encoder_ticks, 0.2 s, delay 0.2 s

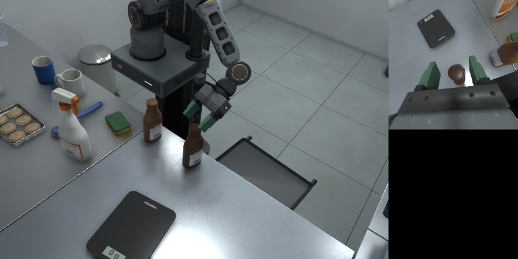R joints -77 41 90 120 -67 125, 319 466 206, 78 -17 -60, -23 -97 -2, 62. Torso joints 531. Camera 909 873 867, -59 -41 -70, -63 77 8
1169,2512,3066,3411,1284,3473,62,531

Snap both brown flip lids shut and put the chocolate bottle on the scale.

1169,2566,3067,3389,1311,3525,62,531
